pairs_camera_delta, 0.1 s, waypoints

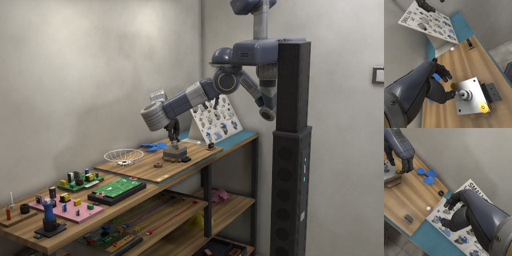R 95 -110 2211, 2 97 25, -94 -7 34, 29, tips 15 25 124, 24 69 125, 6 69 125, -10 41 66, -21 39 59. L -91 44 2063, 2 97 23, -35 22 -91, 30, tips 15 -25 124, 24 -69 125, 6 -69 125, -10 -40 66, -21 -39 59. Base. Camera 1476, -2 -97 -24

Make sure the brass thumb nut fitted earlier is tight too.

R: position x=+0 y=+0 z=-1 rotation rx=-0.2 ry=-0.6 rz=-0.2 grip=-1 thumb thumb_x=+0 thumb_y=+1 thumb_z=+0 index index_x=+0 index_y=+0 index_z=+1 middle middle_x=+0 middle_y=+0 middle_z=+0 ring ring_x=+0 ring_y=+0 ring_z=+0 little little_x=-1 little_y=+0 little_z=+0 | L: position x=+1 y=+0 z=+0 rotation rx=+0.2 ry=+0.1 rz=+0.1 grip=-1 thumb thumb_x=+0 thumb_y=+0 thumb_z=+0 index index_x=+0 index_y=+1 index_z=+0 middle middle_x=-1 middle_y=+0 middle_z=+0 ring ring_x=+0 ring_y=-1 ring_z=-1 little little_x=+0 little_y=+0 little_z=-1 | base forward=+0 left=+0 turn_left=+0.0
